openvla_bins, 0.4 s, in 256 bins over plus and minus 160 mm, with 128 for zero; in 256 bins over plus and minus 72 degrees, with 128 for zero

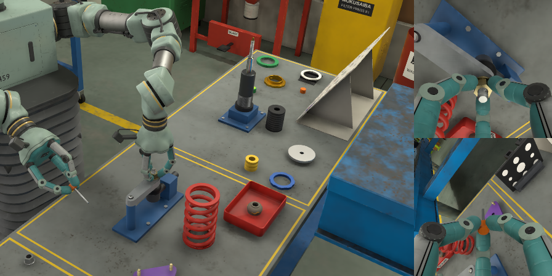R -292 100 1129, 69 71 -15, -54 65 54, 8, tips 0 -11 146, 11 6 146, -11 6 146. L -138 90 1359, -8 81 58, -62 -49 61, 16, tips 0 16 147, 14 -7 147, -14 -8 146. Base. Camera 995, 7 -82 -57

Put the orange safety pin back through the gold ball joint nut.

128 128 128 128 128 128 0 128 128 128 128 128 128 128 128 128 128 128 128 133 70 87 47 128 134 129 134 125 129 123 125 129 128 128 128
